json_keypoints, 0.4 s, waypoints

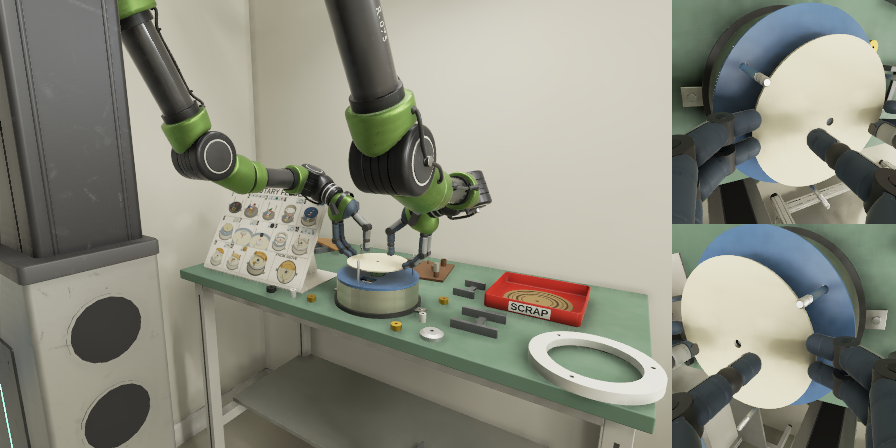R 585 -69 130, 0 44 -90, 0 -90 -44, 33, tips 0 -26 145, 12 25 147, -12 25 147. L 586 57 130, 1 -43 -90, 0 -90 43, 34, tips 0 26 146, 12 -25 147, -12 -25 147. Base. Camera -270 -506 409, 79 58 -20, 59 -80 -1
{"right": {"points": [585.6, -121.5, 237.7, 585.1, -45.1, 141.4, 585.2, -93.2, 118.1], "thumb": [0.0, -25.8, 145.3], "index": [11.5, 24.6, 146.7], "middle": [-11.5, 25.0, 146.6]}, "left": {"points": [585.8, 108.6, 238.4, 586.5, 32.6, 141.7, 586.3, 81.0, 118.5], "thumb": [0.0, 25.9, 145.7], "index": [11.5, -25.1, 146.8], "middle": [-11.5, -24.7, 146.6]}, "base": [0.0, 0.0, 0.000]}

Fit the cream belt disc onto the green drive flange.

{"right": {"points": [585.4, -119.3, 229.1, 585.2, -48.7, 130.2, 585.3, -83.4, 113.0], "thumb": [0.0, -25.8, 146.0], "index": [11.5, 22.4, 146.4], "middle": [-11.5, 11.2, 142.8]}, "left": {"points": [585.2, 107.1, 229.3, 585.6, 37.0, 130.0, 585.5, 71.7, 113.0], "thumb": [0.0, 26.7, 145.0], "index": [11.5, -11.8, 143.3], "middle": [-11.5, -21.0, 146.0]}, "base": [-0.1, 0.1, 0.000]}
